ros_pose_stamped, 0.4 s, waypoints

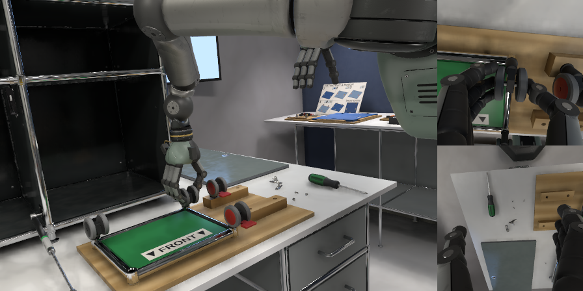R 457 -169 345, 0 0 -100, 0 100 0, 126, tips 0 -75 145, 23 74 147, 0 74 147, -23 74 147. L 634 188 81, 1 1 -100, 0 -100 -1, 35, tips 0 27 144, 23 -25 147, 0 -25 146, -23 -26 146. Base. Camera -124 651 371, 78 -60 -19, -62 -78 -9
right_pose: {position: {x: 0.4574, y: -0.1692, z: 0.3446}, orientation: {x: 0.000, y: -1.000, z: 0.000, w: 0.002}}
right_gripper: {position: 0.1261}
right_thumb: {thumb_x: 0.0000, thumb_y: -0.0753, thumb_z: 0.1451}
right_index: {index_x: 0.0230, index_y: 0.0736, index_z: 0.1467}
right_middle: {middle_x: 0.0000, middle_y: 0.0736, middle_z: 0.1467}
right_ring: {ring_x: -0.0230, ring_y: 0.0736, ring_z: 0.1467}
left_pose: {position: {x: 0.6340, y: 0.1876, z: 0.0806}, orientation: {x: -1.000, y: 0.000, z: -0.003, w: 0.004}}
left_gripper: {position: 0.0345}
left_thumb: {thumb_x: 0.0000, thumb_y: 0.0270, thumb_z: 0.1438}
left_index: {index_x: 0.0230, index_y: -0.0249, index_z: 0.1467}
left_middle: {middle_x: 0.0000, middle_y: -0.0253, middle_z: 0.1462}
left_ring: {ring_x: -0.0230, ring_y: -0.0255, ring_z: 0.1461}
base: {forward: 0.0000, left: 0.0000, turn_left: 0.000}

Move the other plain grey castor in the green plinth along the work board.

right_pose: {position: {x: 0.4551, y: -0.1691, z: 0.3455}, orientation: {x: 0.000, y: -1.000, z: 0.000, w: 0.002}}
left_pose: {position: {x: 0.6335, y: 0.1880, z: 0.0877}, orientation: {x: -1.000, y: -0.001, z: -0.005, w: 0.002}}
left_gripper: {position: 0.0192}
left_thumb: {thumb_x: 0.0000, thumb_y: -0.0072, thumb_z: 0.1284}
left_index: {index_x: 0.0230, index_y: -0.0038, index_z: 0.1397}
left_middle: {middle_x: 0.0000, middle_y: -0.0049, middle_z: 0.1397}
left_ring: {ring_x: -0.0230, ring_y: -0.0063, ring_z: 0.1405}
base: {forward: 0.0001, left: 0.0000, turn_left: 0.000}
